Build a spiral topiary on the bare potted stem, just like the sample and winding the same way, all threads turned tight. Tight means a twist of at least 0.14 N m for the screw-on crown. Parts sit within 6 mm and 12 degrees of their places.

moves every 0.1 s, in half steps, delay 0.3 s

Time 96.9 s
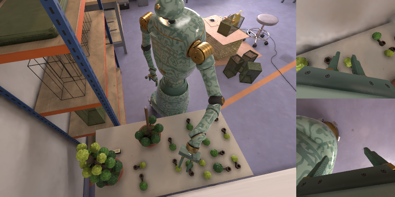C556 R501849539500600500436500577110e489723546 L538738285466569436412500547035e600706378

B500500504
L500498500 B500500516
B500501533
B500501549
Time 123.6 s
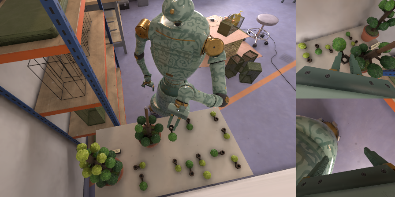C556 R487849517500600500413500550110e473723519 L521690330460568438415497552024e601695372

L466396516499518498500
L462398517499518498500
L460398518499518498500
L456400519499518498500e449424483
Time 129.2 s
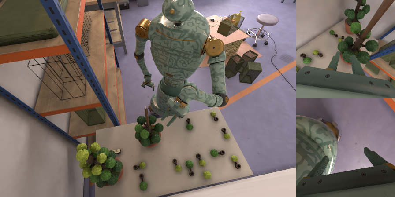C556 R487849517500600500413500550110e473723519 L519698337442567454438501578035e609702379

L573582494
L574582501502502499500e573500556
L573580506503504497500e565496555
L571576513
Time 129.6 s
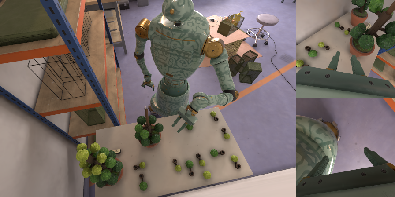C556 R487849517500600500413500550110e473723519 L535716335441567455440501580035e629704390

L568570516502502499500
L557556518502502499500e553472532
L543538516502502499500e544464515
L522520510500502500500e525476505
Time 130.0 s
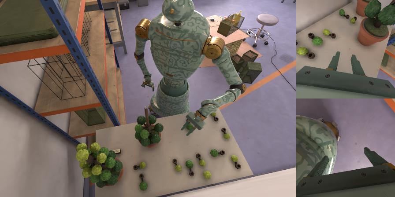C556 R487849517500600500413500550110e473723519 L551733337440568458442500582035e643702402

L507508505
hold
hold
L500498500
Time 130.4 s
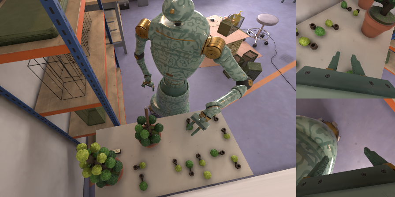C556 R487849517500600500413500550110e473723519 L556738339440568458443500582035e649697404

B502501498
B506502495
B510504492
B515506489
B519507486
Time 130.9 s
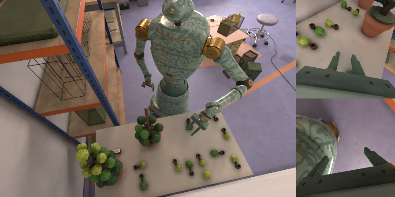C556 R487849516500600500414500550110e473723518 L555738338440568459444500583035e648697402

B522509483
B525510480
B528511478
B531512476
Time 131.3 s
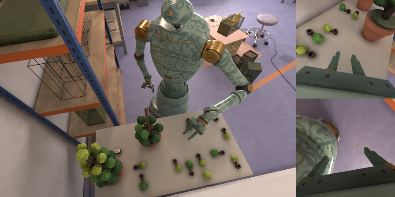C556 R487849511500600500416500554110e473723513 L548738330438568461447500585035e643697390

B534512474
B535513473
B536514473
B536514472
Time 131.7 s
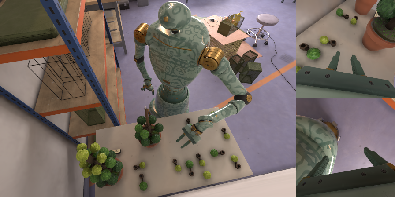C556 R487849501500600500420500560110e473723505 L534738317435568466453500588035e633697370

B536513472
B536513472
B536513473
B534513474
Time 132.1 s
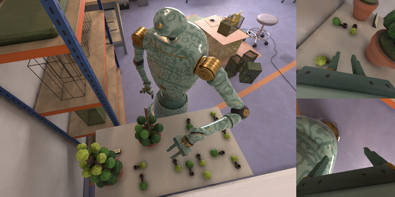C556 R485849490500600500425500566110e472723495 L517738302433568472461500592035e620697347

B531512476
B528511478
B526510480
B523509482
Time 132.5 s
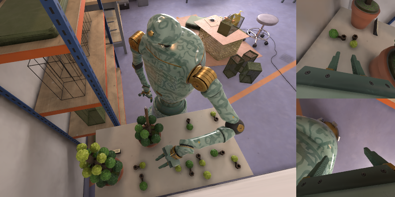C556 R483849480500600500431500572110e470723486 L500738290431569477468500595035e606697327

B520508485
B515506488
B511504491
B507503494
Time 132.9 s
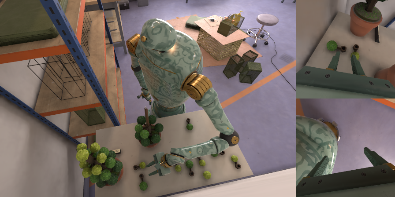C556 R481849473500600500435500576110e468723480 L487738283430569481473500596035e596697313

hold
hold
hold
hold
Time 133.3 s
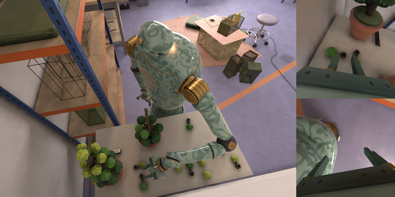C556 R480849471500600500436500577110e468723478 L483738281429569482475500597035e592697309

hold
L483520496500500500496e484502490
L468540490500502500500e468504480
L466548487e465504477
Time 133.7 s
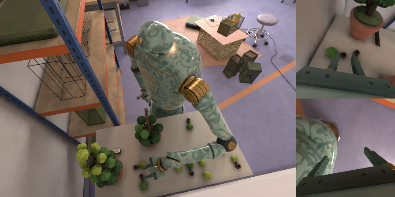C556 R480849471500600500436500577110e468723478 L483738281429568482475500597035e592697309

L474548491e470502480
L485540497e480502488
L494528500e489502496
L500514500
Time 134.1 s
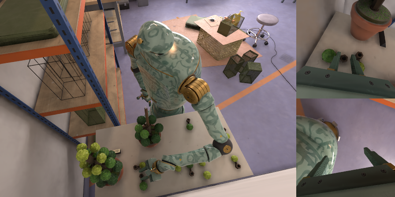C556 R480849471500600500436500577110e468723478 L476748279429569483476500597031e585698305

L500504500
hold
hold
L500498500500500500487
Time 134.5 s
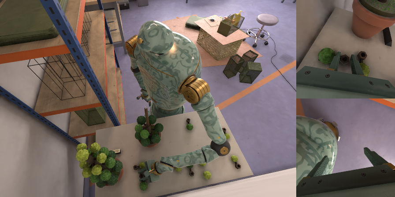C556 R480849471500600500436500577110e468723478 L476752278429568483476500597031e584698304

hold
hold
hold
L500494500500500500492
L500468500e507474481
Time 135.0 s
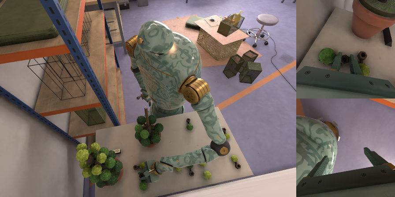C556 R480849471500600500436500577110e468723478 L476752278429569483476500597024e583698304

L500440500e511456470
L502414499500500500500e511450470
L499398496500496500500
L498392494502492499500
L499392493502488499500
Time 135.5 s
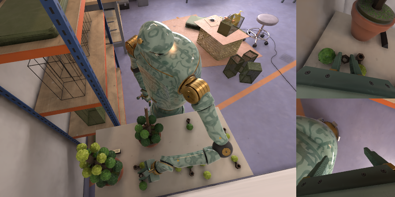C556 R480849471500600500436500577110e468723478 L476743278429569483476500597024e585691300

L502392496502486499500
L503392497502486499500
L503390497502488499500
L503392497502488499500e483470480
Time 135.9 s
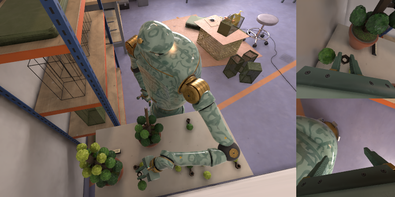C556 R480849471500600500436500577110e468723478 L476723277431569479470500596024e586683295

L504392499500486500500
L506392500500486500500
L506392500499486498500
L506392500500486500500
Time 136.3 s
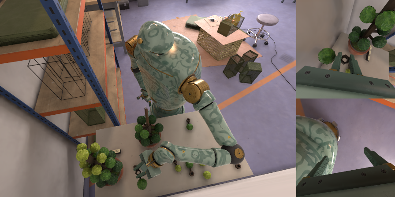C556 R480849471500600500436500577110e468723478 L476699276434570473461499592024e584674291

L504394499498486501500
L504392499498486501500
L504390499498486501500
L504390499497486503500
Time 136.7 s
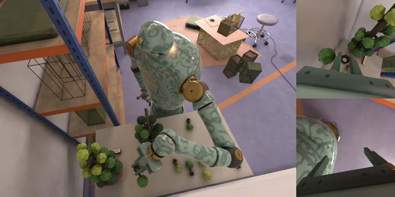C556 R480849471500600500436500577110e468723478 L478676276438570466451499587024e577668286

L506394498497486503500
L506400498498488501500
L503418497498490501500
L502438499498492501500
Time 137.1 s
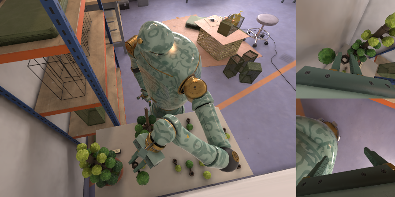C556 R480849471500600500436500577110e468723478 L479650276441569457441500581024e565654281

L502466499
hold
hold
hold
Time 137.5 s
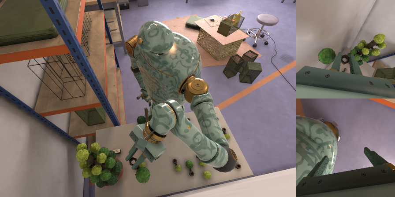C556 R480849471500600500436500577110e468723478 L480634276444568453436500577024e560645280

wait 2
B498499500
B492495500
B484490500
B476485500
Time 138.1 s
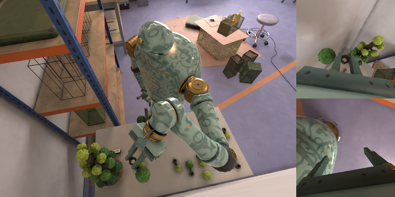C556 R480849471500600500436500577110e468723478 L480634276444568453436500577024e560645280

B468480500
B462476500
B457473501
B453470501
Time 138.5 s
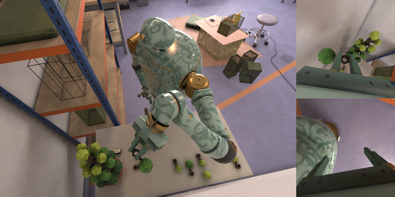C556 R484849482500600500436500577110e472723489 L483634286444568453436500577024e564645291

B451469500
B451470500
B453471500
B456472500
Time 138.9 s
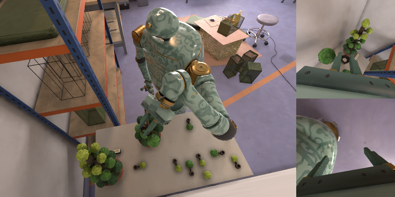C556 R490849502500600500436500577110e477723506 L490634306444568453436500577024e569645308

B460474500
B465478501
B472483501
B480488500
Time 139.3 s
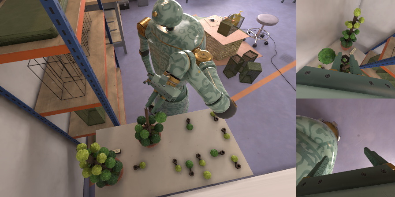C556 R498849526500600500436500577110e486723533 L498633331444568453436500577024e578645335

B489493500
hold
hold
hold
